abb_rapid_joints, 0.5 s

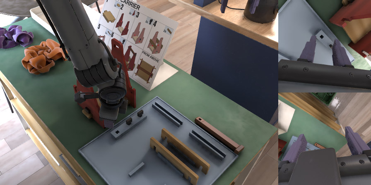R joints 24 -10 -45 81 35 -108 12, 461 58 1182, 0 0 -100, 0 -100 0, 94. L joints -8 80 -84 103 20 -28 -16, 96 490 982, 26 12 -96, 96 -12 24, 40. Torso joints 771. Base. Camera -437 374 1628, 71 3 -70, 4 -100 0
T_ROB_R: MoveAbsJ [24.4,-10.4,-45.3,80.7,34.6,-108.2,12.1], vmax, fine, tool0;
T_ROB_R: g_MoveTo 94.0;
T_ROB_L: MoveAbsJ [-8.2,79.8,-84.4,102.8,20.3,-28.3,-15.7], vmax, fine, tool0;
T_ROB_L: g_MoveTo 39.8;
Set_torso [771.0];
Set_base [0.0,0.0,0.0];

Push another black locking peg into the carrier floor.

T_ROB_R: MoveAbsJ [24.4,-10.4,-45.3,80.7,34.6,-108.3,12.1], vmax, fine, tool0;
T_ROB_L: MoveAbsJ [-2.9,62.7,-91.4,100.8,40.8,-52.0,-56.6], vmax, fine, tool0;
Set_base [0.1,-0.1,0.0];
